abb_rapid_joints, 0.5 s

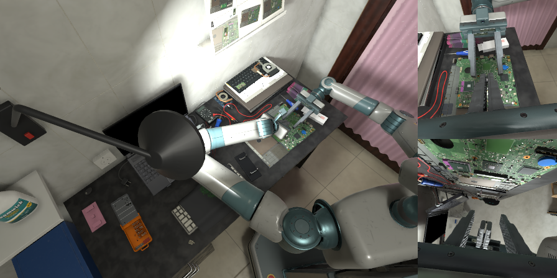R joints 58 26 -65 70 135 -81 -89, 578 7 110, -47 84 -26, -87 -49 0, 56. L joints 87 46 -104 128 50 -36 43, 559 39 136, 36 -65 -67, -85 -52 5, 4. Torso joints 642. Base. Camera 24 460 1131, 47 -4 -88, -19 -98 -5
T_ROB_R: MoveAbsJ [57.6,25.5,-64.9,69.9,134.7,-80.8,-89.2], vmax, fine, tool0;
T_ROB_R: g_MoveTo 56.2;
T_ROB_L: MoveAbsJ [87.4,46.3,-104.2,127.8,49.7,-36.1,42.5], vmax, fine, tool0;
T_ROB_L: g_MoveTo 3.9;
Set_torso [642.3];
Set_base [0.0,0.0,0.0];

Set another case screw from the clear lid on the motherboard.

T_ROB_R: MoveAbsJ [58.0,25.8,-64.6,69.5,135.0,-81.6,-89.1], vmax, fine, tool0;
T_ROB_L: MoveAbsJ [94.3,36.2,-102.1,120.6,74.8,-55.1,67.5], vmax, fine, tool0;
T_ROB_L: g_MoveTo 4.3;
Set_torso [639.5];
